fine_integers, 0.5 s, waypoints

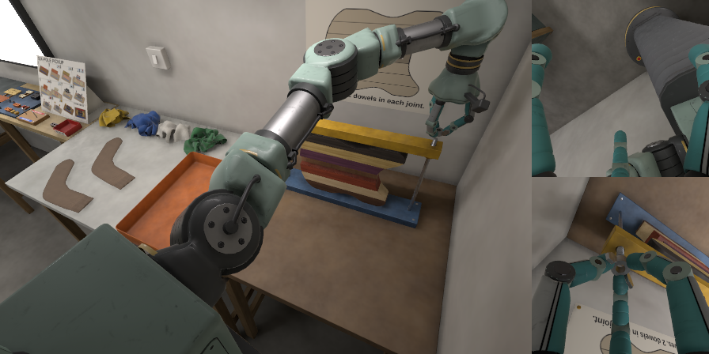R -111 -786 333, 0 0 -100, 98 19 0, 15, tips 0 -16 146, 14 8 146, -12 7 146. L 340 177 532, 0 0 -100, 0 -100 0, 142, tips 0 82 147, 71 -41 147, -71 -41 147. Base. Camera -165 -105 787, 49 -52 -70, -80 -59 -11
-11148,-78616,33307,-19957,-24252,24,1471,0,-1558,14609,1396,790,14640,-1234,750,14577,34033,17651,53208,-31412,-9,33,14210,0,8201,14657,7109,-4105,14653,-7110,-4103,14653,0,0,0

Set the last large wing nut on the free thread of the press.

-11087,-78700,31377,-19947,-24252,23,4,100,-354,14008,-332,-468,13538,161,152,13866,34013,17636,53215,-31421,-6,16,14210,0,8202,14656,7110,-4105,14652,-7111,-4103,14652,-1,-1,-1
